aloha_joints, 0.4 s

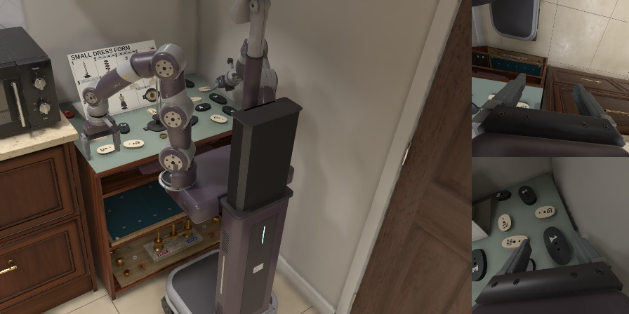R joints 24 32 22 88 -63 -16 -126, 617 -378 882, 74 -6 -67, -14 -99 -6, 80. L joints 45 0 -4 131 0 53 -45, 248 373 981, 0 0 -100, 0 100 0, 94. Torso joints 598. Base. Camera -995 806 1884, 63 -52 -58, -59 -80 7
[0.782, 0.007, -0.069, 2.279, 0.001, 0.925, -0.783, 1.00, 0.420, 0.555, 0.380, 1.529, -1.107, -0.278, -2.201, 0.85, 0.598, 0.000, 0.000, 0.000]

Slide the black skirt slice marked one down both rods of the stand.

[0.781, 0.007, -0.069, 2.280, 0.000, 0.924, -0.781, 1.00, 0.441, 0.588, 0.480, 1.428, -1.031, -0.341, -2.384, 0.85, 0.598, 0.000, 0.000, 0.000]
